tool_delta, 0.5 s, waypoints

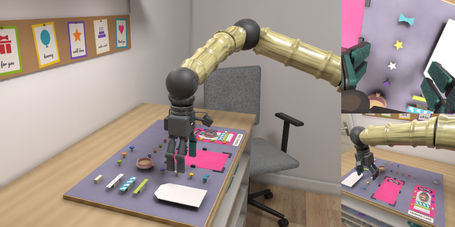R 29 422 836, 0 100 0, -36 0 -93, 94. Camera 498, 0 31 95, 100 1 0

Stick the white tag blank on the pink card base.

R526592507500500500500
